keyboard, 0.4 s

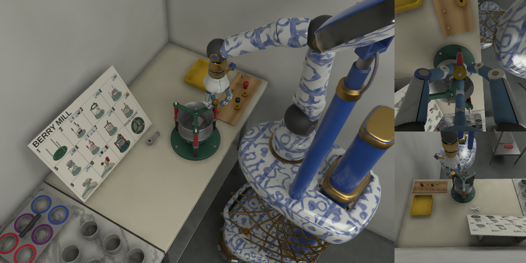R 73 1032 866, 1 100 0, 32 0 -95, 29, tips 0 -22 147, 20 12 146, -20 11 147. Base. Camera 1222, 0 82 58, 100 -1 0

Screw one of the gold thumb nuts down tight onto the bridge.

> q30 x8 thumb 0 -2 0 index -2 -2 0 middle 4 -2 0
